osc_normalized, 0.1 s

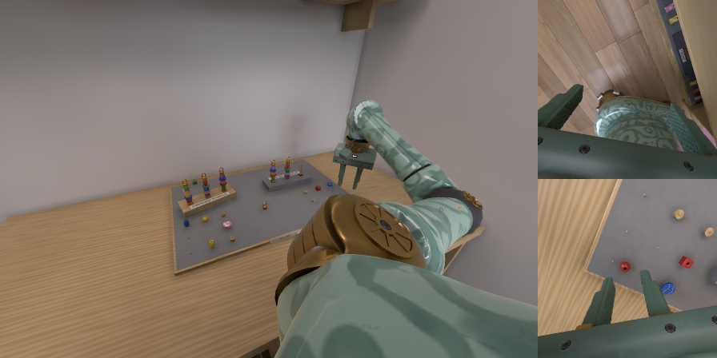R 55 -690 926, 0 -1 -100, 98 -18 0, 34. L 384 147 582, 0 0 -100, 0 -100 0, 110. Base. Head -74 32. Camera 140 -86 1284, 24 -82 -53, -96 -28 0

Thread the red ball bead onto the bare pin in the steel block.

[0.000, 0.005, -0.037, 0.000, 0.000, 0.000, 0.39, 0.000, 0.000, 0.000, 0.000, 0.000, 0.000, -1.00, 0.000, 0.000, 0.000, 0.000, 0.000]
